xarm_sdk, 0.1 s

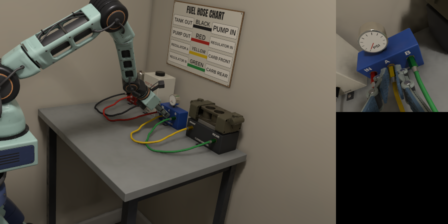R 729 112 65, 78 13 -61, -1 -98 -22, 15. Base. Camera -186 -954 580, 62 71 -34, 77 -62 12
arm.set_servo_cartesian([729.2, 112.4, 64.8, -160.4, -49.4, -15.9])
arm.set_gripper_position(93)
base.move(0.0, 0.0, 0.0)

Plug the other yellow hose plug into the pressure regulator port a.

arm.set_servo_cartesian([743.2, 110.9, 66.8, -153.3, -49.1, -21.3])
arm.set_gripper_position(0)
base.move(0.2, 0.0, 0.0)
